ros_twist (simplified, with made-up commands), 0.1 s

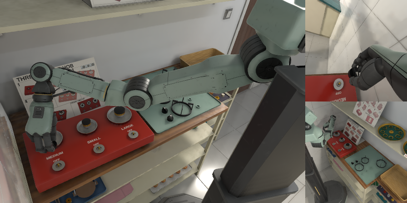R 179 669 235, -3 1 -100, -98 21 3, 26, tips 19 33 148, 31 79 150, 8 78 149, -14 52 68. Base. Camera -385 467 909, 72 -23 -65, -22 -97 9

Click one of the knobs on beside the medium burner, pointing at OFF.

twist: {linear: {x: -0.008, y: -0.007, z: -0.042}, angular: {x: 0.00, y: 0.00, z: 0.00}}
gripper: {position: 0.011}
thumb: {thumb_x: 0.000, thumb_y: 0.000, thumb_z: 0.000}
index: {index_x: 0.000, index_y: 0.000, index_z: 0.000}
middle: {middle_x: 0.000, middle_y: 0.000, middle_z: 0.000}
ring: {ring_x: 0.000, ring_y: 0.000, ring_z: 0.000}
cmd_vel: {linear: {x: 0.000, y: 0.000}, angular: {z: 0.00}}
